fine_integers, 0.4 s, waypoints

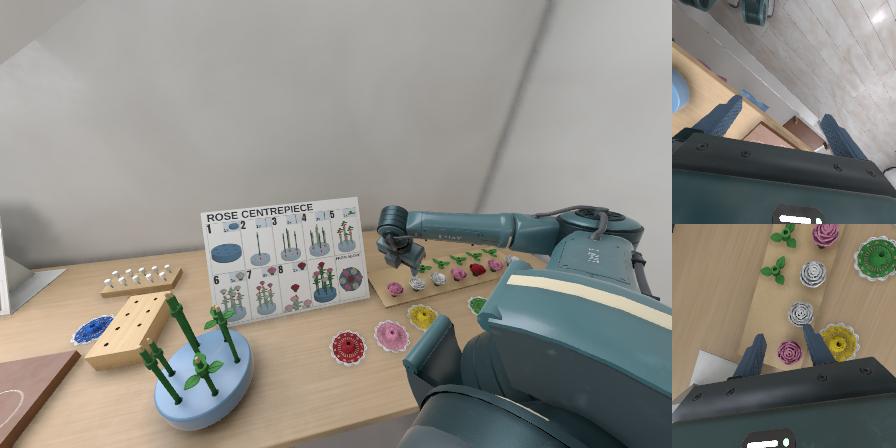R 324 -537 104, 2 -49 -87, -100 -3 -1, 52. L 338 331 235, 0 0 -100, 0 100 0, 110. Base. Head -43 30. Camera 95 -61 523, 64 -59 -50, -68 -73 0
32369,-53731,10435,19699,-19072,5220,5223,33762,33122,23464,-15,31409,-23,11000,0,0,0,-7464,5194

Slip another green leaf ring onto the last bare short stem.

33903,-67956,4353,17205,-20942,4640,5223,33785,33118,23452,-14,31414,-10,11000,-2,3,1,-7449,5196
